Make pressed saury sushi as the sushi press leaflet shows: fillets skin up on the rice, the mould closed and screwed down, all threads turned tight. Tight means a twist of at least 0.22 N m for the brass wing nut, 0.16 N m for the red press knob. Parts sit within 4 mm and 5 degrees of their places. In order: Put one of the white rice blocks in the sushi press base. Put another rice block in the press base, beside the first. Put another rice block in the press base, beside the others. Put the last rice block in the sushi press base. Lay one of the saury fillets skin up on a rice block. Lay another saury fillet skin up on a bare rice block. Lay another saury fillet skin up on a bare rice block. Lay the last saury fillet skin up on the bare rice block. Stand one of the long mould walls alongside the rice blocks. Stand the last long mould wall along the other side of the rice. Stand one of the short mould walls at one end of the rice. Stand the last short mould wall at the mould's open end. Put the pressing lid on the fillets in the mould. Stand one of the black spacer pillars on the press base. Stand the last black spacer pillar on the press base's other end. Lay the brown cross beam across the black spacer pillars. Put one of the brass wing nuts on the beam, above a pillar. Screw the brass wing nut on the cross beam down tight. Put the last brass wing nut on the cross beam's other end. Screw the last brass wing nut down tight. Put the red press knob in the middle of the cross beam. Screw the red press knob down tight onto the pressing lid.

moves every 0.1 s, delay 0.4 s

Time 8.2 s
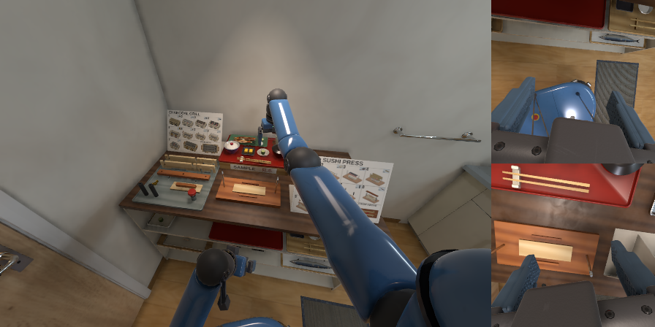C541 R529617424498599514599500517094e537578338 L494663303524591535595485473094e442660232 E491541

B492443508
B492442508
B492441508
B492441508
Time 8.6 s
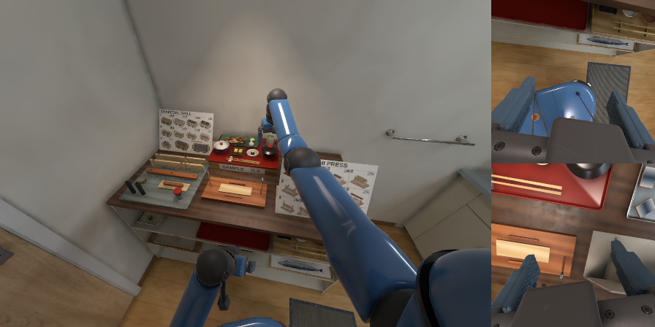C541 R529617424498599514599500517094e537578339 L494663303524591535595485473094e441660232 E491541

B491439508
B492438509
B493438510
B492438509
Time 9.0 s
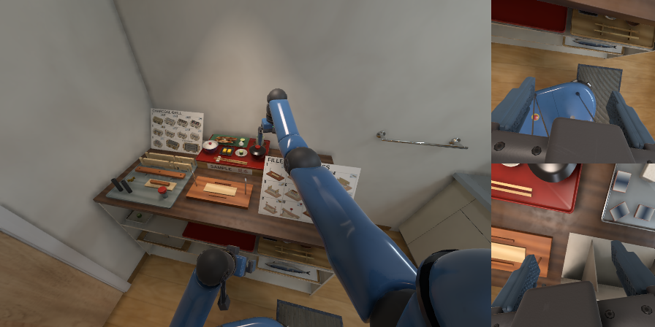C541 R529617424498599514599500517094e537579339 L494663303524591535595485473094e441660233 E491541

B492438509
B492438509
B492439509
B491440508
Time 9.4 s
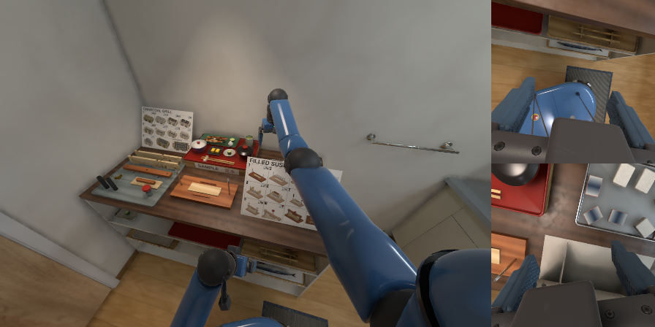C541 R530618423498599513599500517094e539579336 L496663302525591534595484473094e443660230 E491541

B492440508
B492441509
B493441509
B493441508
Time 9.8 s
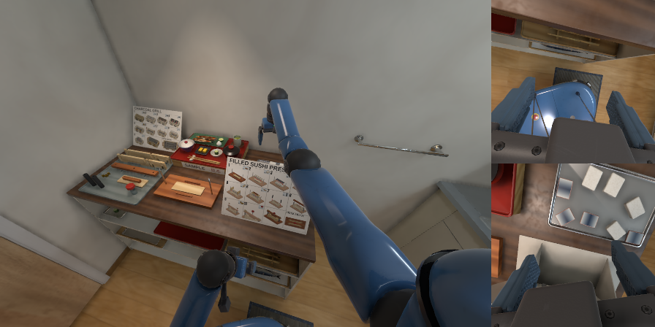C541 R530617423498599514599499517094e538580338 L495663302524591535595485473094e442660231 E491541

B493442508
B492444508
B491444508
B492446507
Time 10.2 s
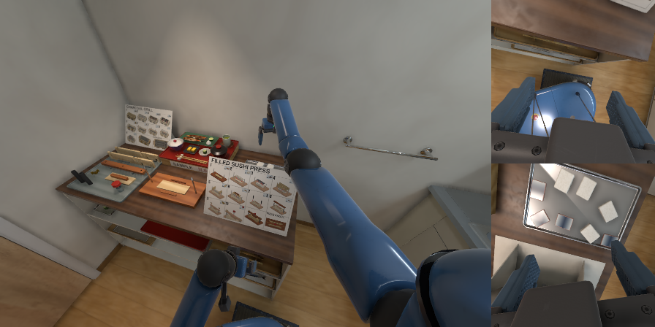C541 R530617423498599513599500517094e538580337 L495663302524591535595485473094e442660231 E491541

B493448507
B494450507
B495452508
B495453507
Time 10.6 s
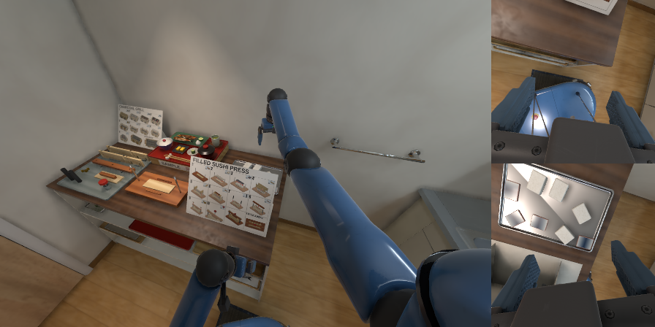C541 R529617423498599514599500517094e536580338 L494663302524591535595485473094e440660231 E491541

B494455507
B494458506
B494460506
B495461505
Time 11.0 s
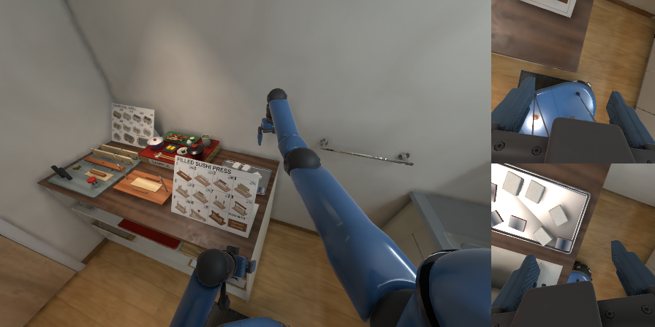C541 R529617423498599513599500517094e537579337 L494663302524591535595485473094e441660231 E491541

B495463505
B496466505
B496468504
B496470504
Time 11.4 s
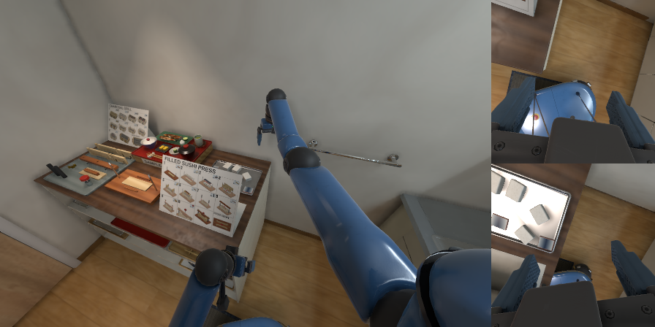C540 R528617424498599514599500517094e535578340 L493663303524591535595485473094e440660233 E491541

B496473504
B496476504
B497479503
B498482503
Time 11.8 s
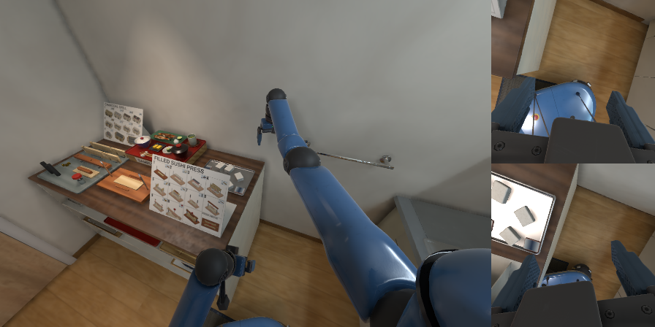C541 R528617424498599514599500517094e536578339 L493663303524591535595485473094e441660232 E491541

B498484502
B498487502
B498490501
B499493501
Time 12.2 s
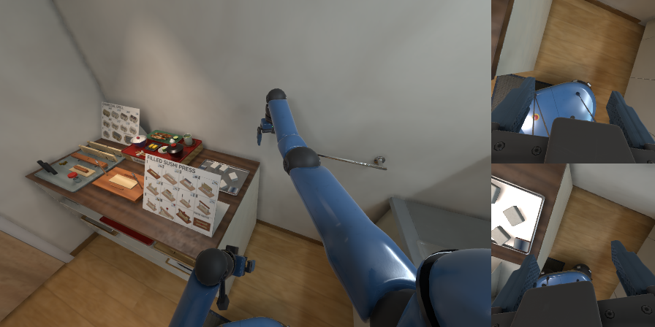C541 R528617424498599514599500517094e537578339 L493663303524591535595485473094e441660232 E491541

B499495501
hold
hold
hold
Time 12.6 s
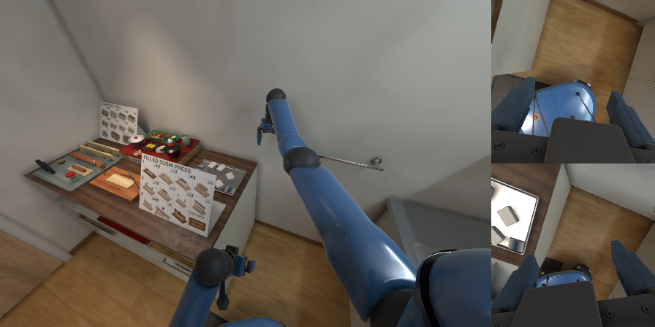C541 R528617424498599514599500517094e537578339 L493663303524591535595485473094e442660232 E491541

hold
hold
hold
hold
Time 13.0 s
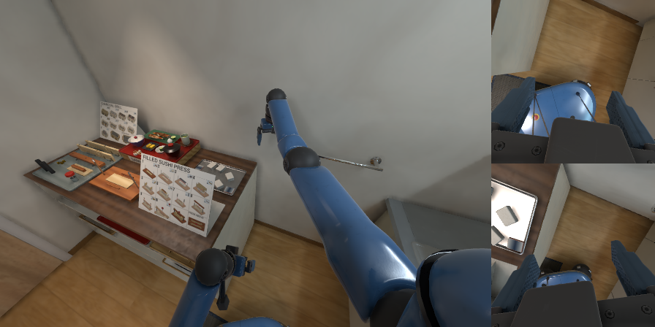C541 R528617424498599514599500517094e538578339 L493663303524591535595485473094e443660232 E491541

B502496504
B506490512
B511482521
B515475529
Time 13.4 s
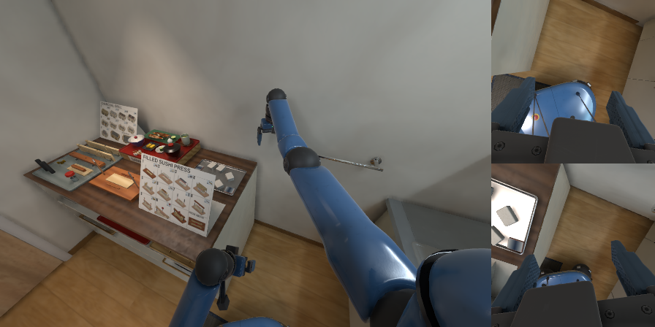C541 R528617424498599514599500517094e538578339 L493663303524591535595485473094e443660232 E491541

B519469536
B523463543
B527458549
B530453555
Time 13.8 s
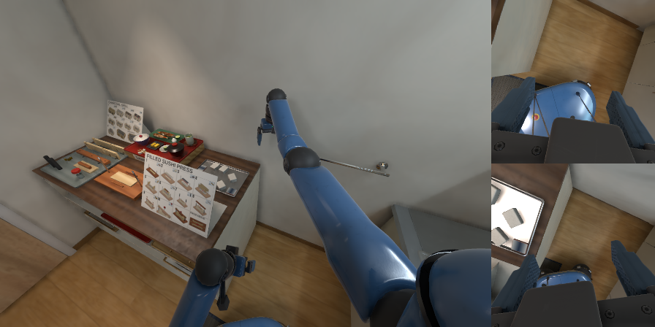C540 R529616424498599514599499517094e539578339 L494663304525590535595485473094e443660233 E491541

B533450560
B535447564
B537445566
B537443568
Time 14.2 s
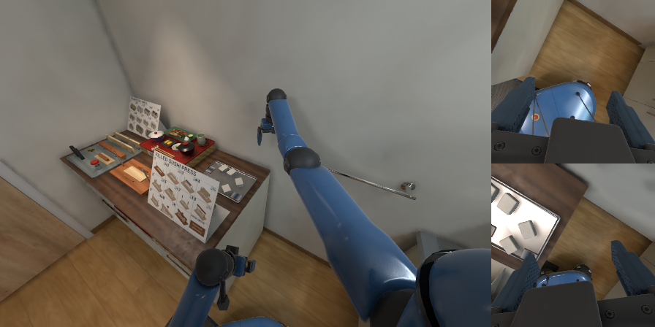C540 R528617424498599514599500517094e538579337 L493663304524591535595485473094e441660232 E491541

B538443569
B538443568
B537445566
B535447564
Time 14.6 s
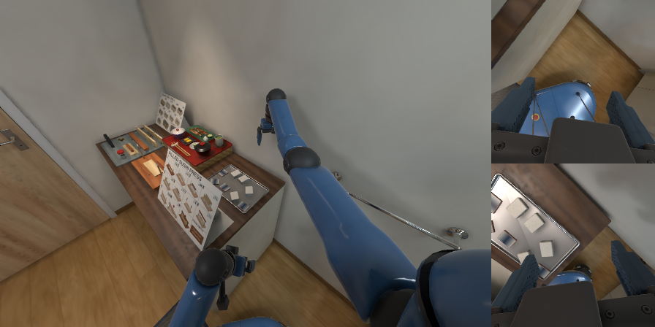C541 R528617424498599514599500517094e538578336 L493663303524591535595485473094e440660232 E491541

B533449561
B530454557
B527458551
B523463545
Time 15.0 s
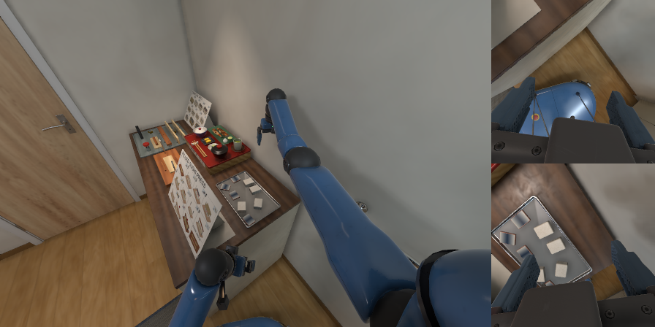C541 R528617424498599514599500517094e537578336 L493663303524591535595485473094e440660231 E491541

B519467538
B515474530
B512481522
B508488514
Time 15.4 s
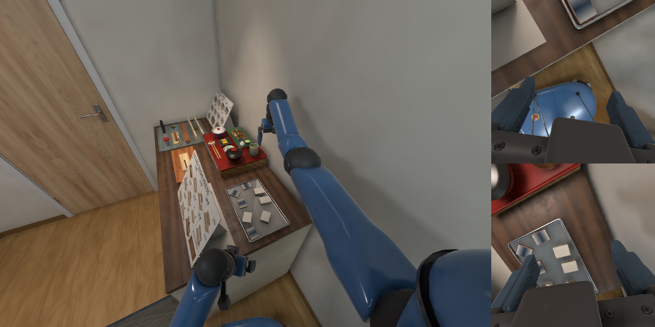C541 R529617423498599513599500517094e540578336 L494663303524591534595485473094e442660231 E491541

B503494506
hold
hold
hold
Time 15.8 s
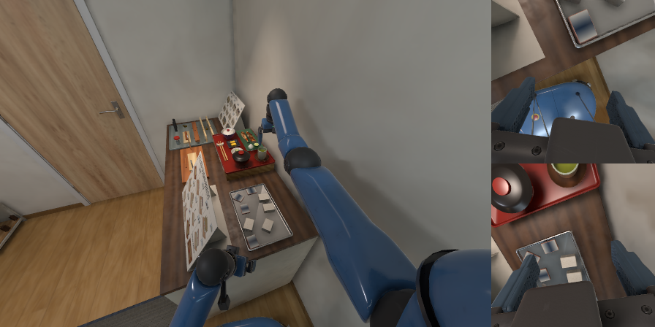C541 R529617423498599513599500517094e539578337 L494663303524591534595485473094e443660231 E491541

hold
hold
hold
hold
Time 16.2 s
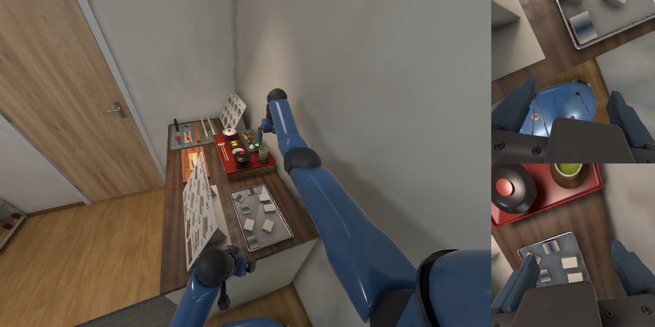C541 R529617424498599514599500517094e540578339 L494663303524591535595485473094e445660233 E491541

hold
hold
R492498493498499500500 L506500503497491497500
R483496487495498499500 L513500508494482493500
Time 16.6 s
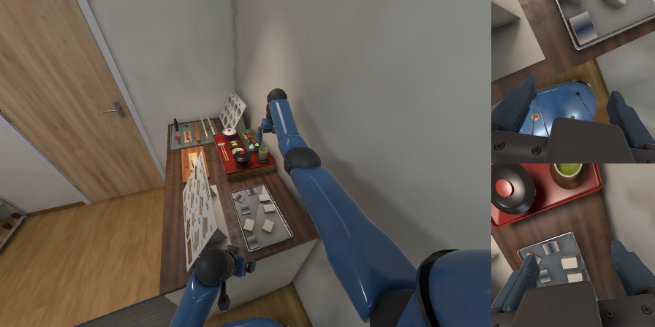C541 R529617423498599513599500517094e540578338 L494663303524591535595485473094e444660232 E491541

R475495481493497498500 L518500511492474490500
R472495478492496499500 L520500512490470488500
R477501481493497499500 L518499510491473489500
R487506488496498499500 L514499508494480492500
